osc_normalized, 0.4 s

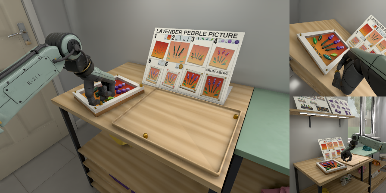R 464 -7 68, -12 0 -99, 99 -9 -12, 1, tips 22 41 129, 25 69 131, 8 53 78, -14 51 69. Base. Camera 50 -395 416, 77 37 -52, 40 -91 -6

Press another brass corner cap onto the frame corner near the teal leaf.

[0.008, 0.180, -0.049, 0.000, 0.000, 0.000, 1.00, 0.000, 0.000, 0.000, 0.000, 0.000, 0.000, 0.000, 0.000, 0.000, 0.000, 0.000, 0.000, 0.000, 0.000, 0.000]
